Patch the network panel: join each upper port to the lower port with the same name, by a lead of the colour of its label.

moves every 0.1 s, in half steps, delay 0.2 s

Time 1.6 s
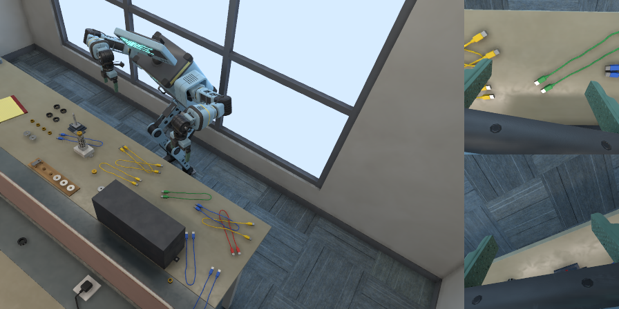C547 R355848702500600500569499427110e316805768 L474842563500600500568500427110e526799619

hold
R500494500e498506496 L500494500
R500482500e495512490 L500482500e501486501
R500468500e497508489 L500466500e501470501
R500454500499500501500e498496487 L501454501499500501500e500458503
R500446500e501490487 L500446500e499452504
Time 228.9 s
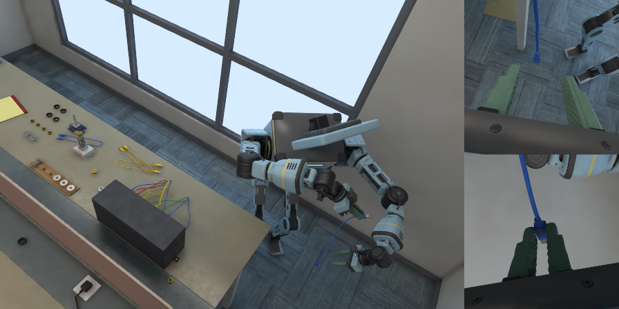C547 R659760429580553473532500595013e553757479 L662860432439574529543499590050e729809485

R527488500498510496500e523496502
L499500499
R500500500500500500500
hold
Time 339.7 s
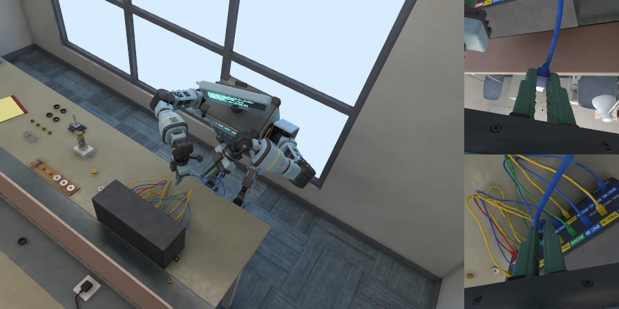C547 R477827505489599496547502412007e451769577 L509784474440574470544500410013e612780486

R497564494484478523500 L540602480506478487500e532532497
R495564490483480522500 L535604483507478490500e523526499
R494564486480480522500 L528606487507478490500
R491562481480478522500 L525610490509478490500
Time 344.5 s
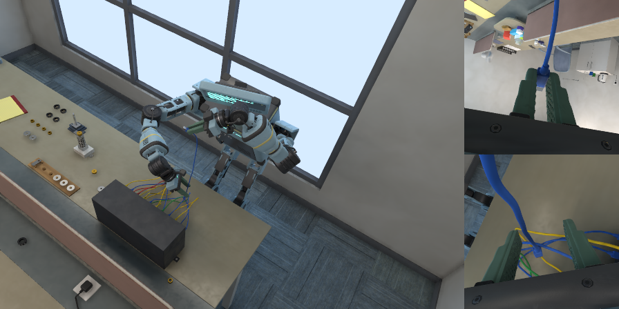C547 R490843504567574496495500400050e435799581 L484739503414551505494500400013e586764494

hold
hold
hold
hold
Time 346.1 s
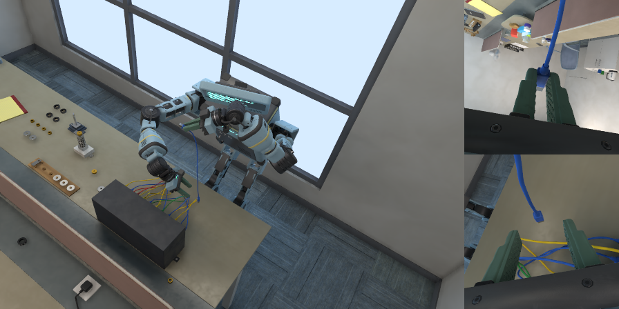C547 R491842504569572495492500400050e434799582 L482739504414550507492500400013e586764494

hold
hold
hold
hold
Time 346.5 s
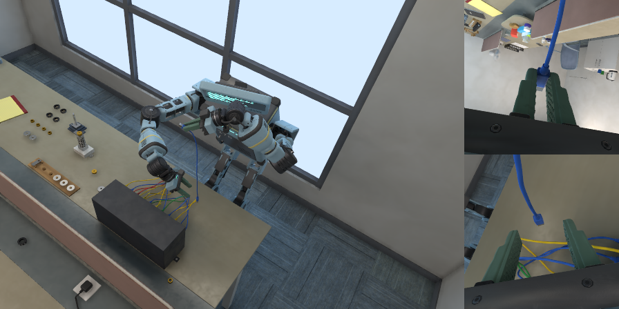C547 R491842504569572495492500400050e434799582 L482739504414550507492500400013e586764494

hold
hold
hold
hold
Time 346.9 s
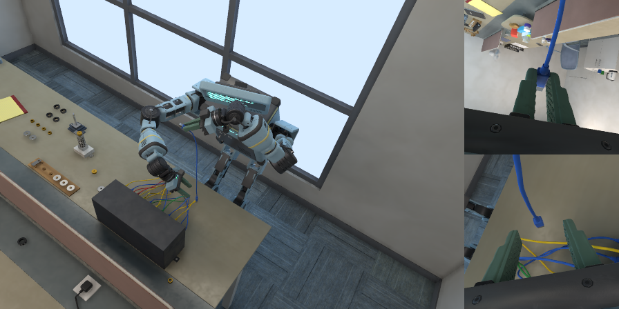C547 R491842504569572495492500400050e434799582 L482739504414550507492500400013e586764494

hold
hold
hold
hold
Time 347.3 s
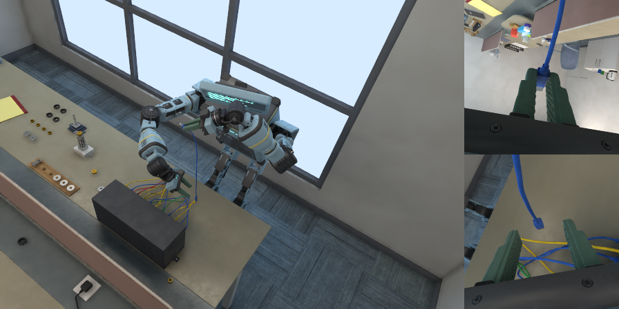C547 R491842504569572495492500400050e434799582 L482739504414550507492500400013e585764494

hold
hold
hold
hold
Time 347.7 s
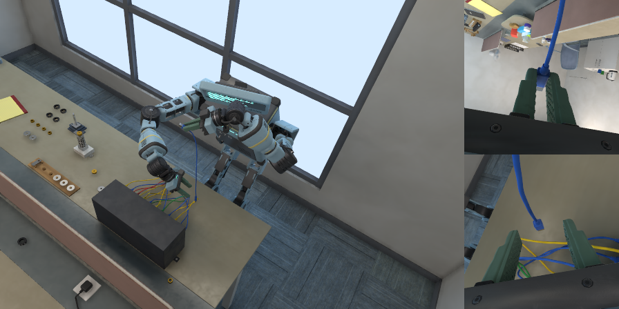C547 R491842504569572495492500400050e434799582 L482739504414550507492500400013e585764494

hold
hold
hold
hold
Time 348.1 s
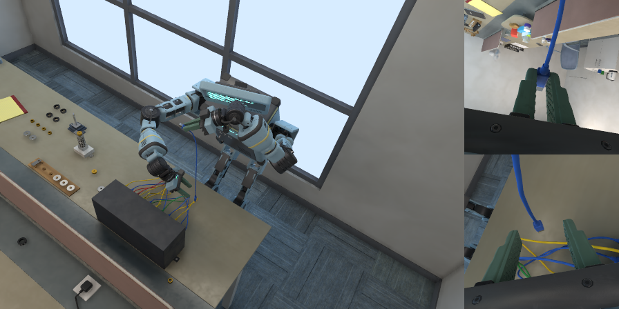C547 R491842504569572495492500400050e434799582 L482739504414550507492500400013e585764494

hold
R507530504503494497500
R518558510503488494500
R529566510503486494500e516538479
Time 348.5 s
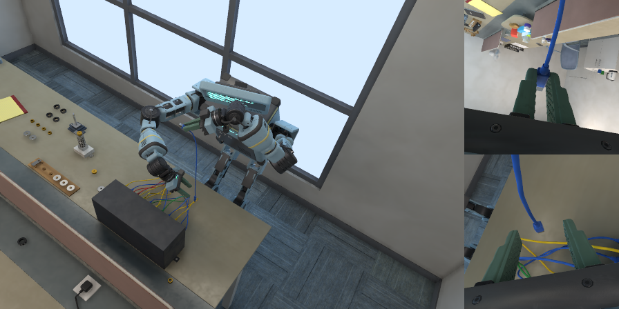C547 R491845504570571497494501400050e435801581 L482738504414550507492500400013e585764494

R534554507504486496500
R524532506
R509510502501498499500
L499500501
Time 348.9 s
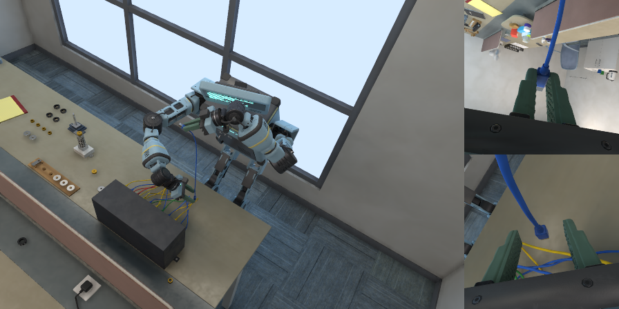C547 R498857506572569505503503400050e438808577 L482739504414550507492500400013e586764494

R500500500500500500460
R500500500500500500460
R500500500500500500460
R500500500500500500473
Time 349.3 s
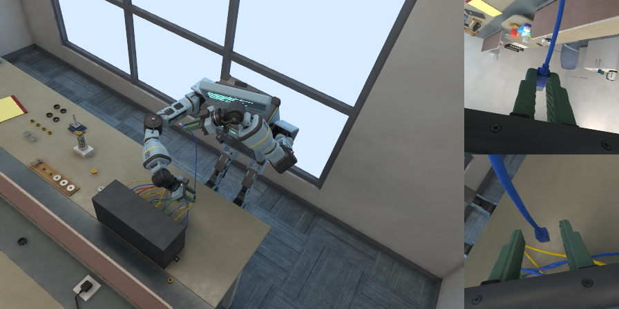C547 R498856506573569505504504400027e438808577 L482739504414550507492500400013e585764494

hold
hold
R500496500499500501500 L501502499
R497484500499494510500 L512516489500494497500
R492470500500488518500 L523534480498488493500
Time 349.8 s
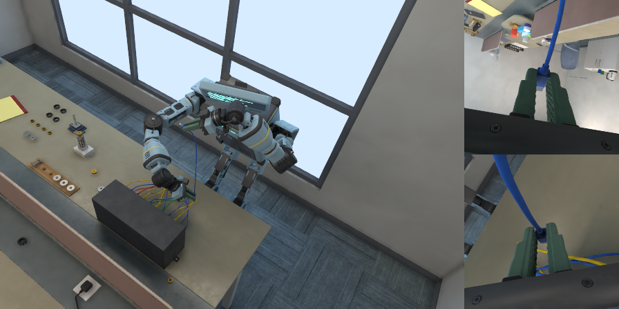C547 R498856506572569505504503400013e438808577 L482739504414550507492500400013e586764494

R492456500497484524500 L535548470500484492500
R490446502496484529500 L542558465502482489500e547514486
R489438501494482530500 L546564464501482487500e552516487
R489432501494480530500 L548566462501480487500e552520487
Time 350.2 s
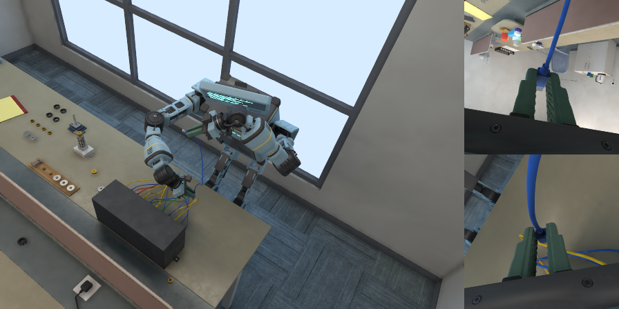C547 R496849506561579510512503401013e441797575 L488747499416555498502500400013e594767491

R487430499493480532500 L549570461501480487500e549524488
R486432498493482532500 L550570459501480487500e549524490
R484432499492482530500 L550570459504480487500e548524492
R483430498490480529500 L549568461504480487500e544524494
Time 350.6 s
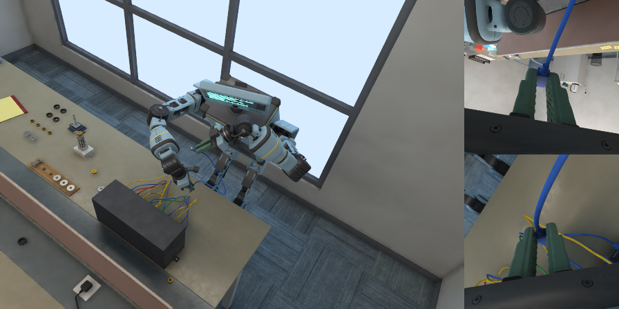C547 R493834506539591512526502403013e448783572 L498762491423562486517500401013e605772488

R479430497487480529500 L548570462504480487500e542526495
R476440497487482529500 L548572462504480487500e541526497
R464474498487482529500 L546572464504480487500e540524498
R457514496486482528500 L542574465505480488500e538524499
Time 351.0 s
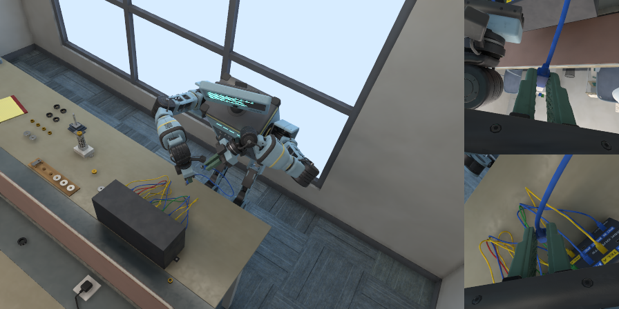C547 R489819506516598508539501408013e454771574 L509778482432569477532500405013e615778487

R463546496484480526500 L535580470505480488500
R474564496484480526500e488498511 L530582473505480488500
R484570497484482526500 L526584477505478488500
R488568495482482526500 L522588482507478490500
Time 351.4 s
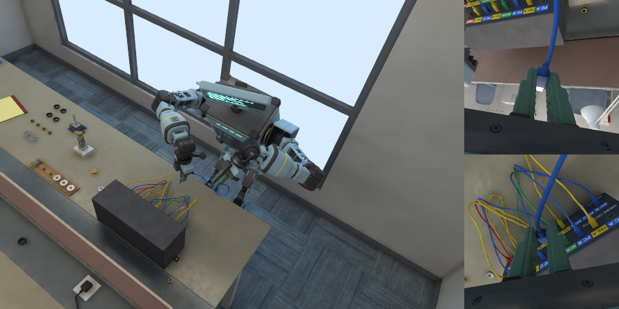C547 R481824505494600498552501414013e452769576 L518795475442576469547500412013e621783487

R490568493480480525500 L515590487507480490500
R490570493480480522500 L509590490507480490500
R488568489478482521500e498508496 L504590493508480491500e488520495
R485564484477482522500e505508491 L500590497508480491500e483518492
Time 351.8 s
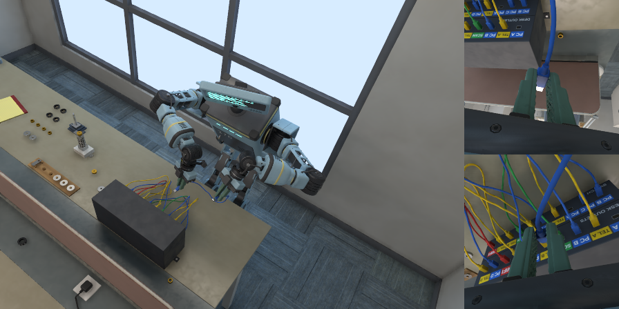C547 R479839504475595482563501423013e450771577 L522814471454582465560500420013e622790485

R480558474477480522500e505514488 L501590499508480491500e478524491
R474552463477482520500e505520486 L501590499508480491500e477528490
R469540453477482520500e502514491 L500586497508480491500e475526491
R468534449478482518500e501530484 L499576499508482494500e474524490
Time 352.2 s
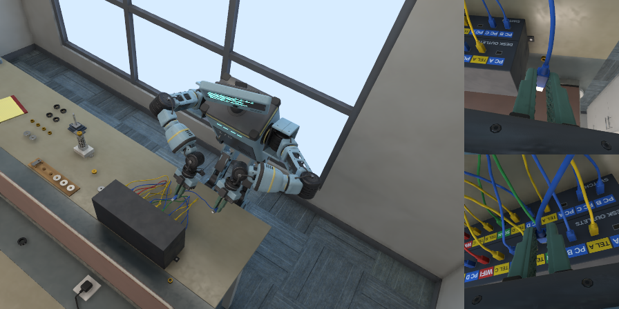C547 R475853499464585462573500432013e451774574 L523834470465586464572500431013e617795483

R477544460478484515500e491548486 L500562500508484494500
R487558475481488512500e482570487 L500548500507486495500
R498566487488494508500 L500526500503492497500
R505568491e494570486 Le497500500
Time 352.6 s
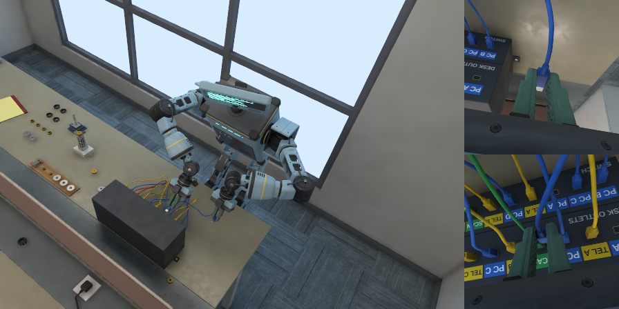C547 R469863489460572444581500442013e450784571 L522850469475590465581500441013e613799482

R512562492e498572487
R517556491e506560487 L500500500
R518544489500498500500e518538484
R515528489
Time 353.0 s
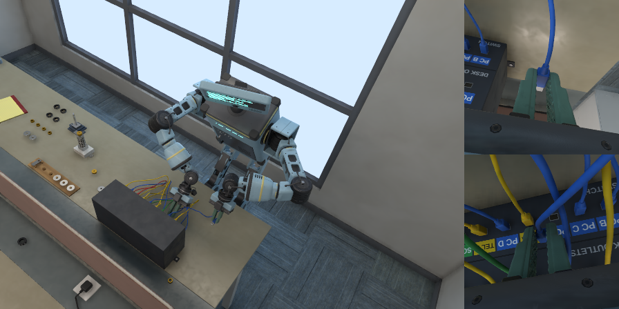C547 R470877487459570441582500442013e450799568 L522852469476591465582499443013e612800482

R510514495
R504506498
hold
hold
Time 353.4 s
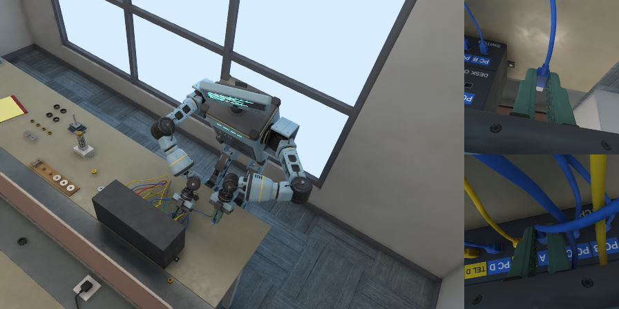C547 R473882486459569441582500443013e452802566 L522852469476591465582499443013e612800482

R489502488510502495500
R482504475517502491500
R483502477512502492500
R488502484
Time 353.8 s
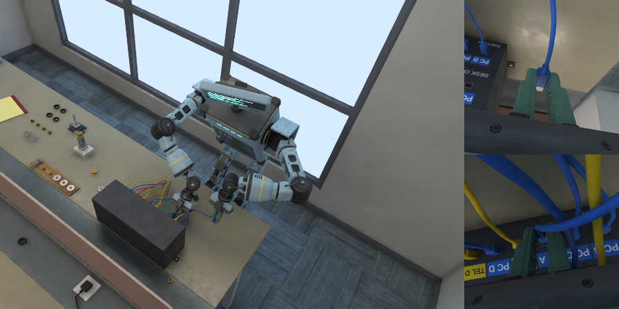C547 R471883484461573444582500442013e453802566 L522852469476591465582499443013e612800482

R489500485
R486500479
R480504474496500502500
R474508466
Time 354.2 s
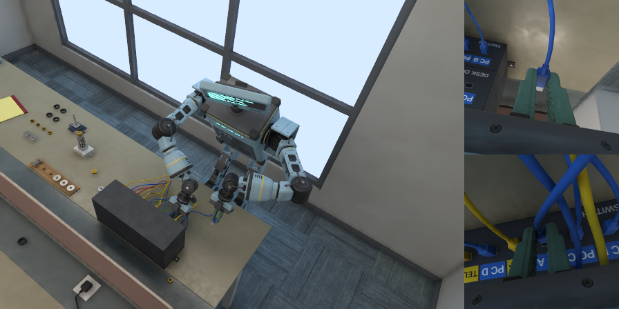C547 R470883481463577448581500442013e453803565 L523852470476590465582499443013e612800482

R479510473494498503500e510510492
R479510473493498505500
R477510471499500501500
R479508473506500497500
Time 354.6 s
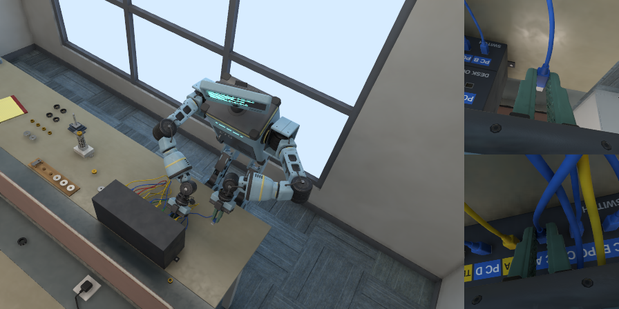C547 R468883479462575446582500443013e454804565 L523851470476590465582499443013e612800482

hold
R479508473499500499500
hold
hold
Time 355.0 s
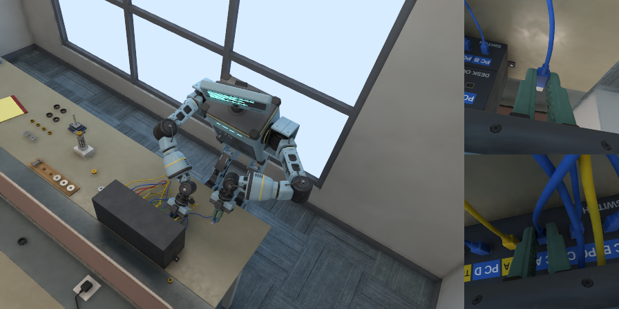C547 R468883479463577449582501442013e454804565 L523851470476590465582499443013e612800482

R489504488499500501500
R499500499500500500500
R500498500
R499498499501500499514
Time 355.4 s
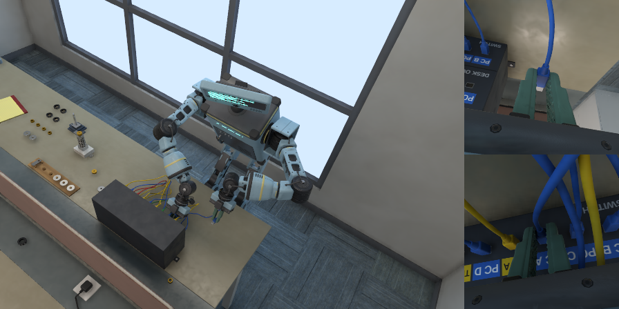C547 R468883479463578449582501442013e454803565 L523852470476591465582499443013e612800482

hold
hold
R500502497
R500498500
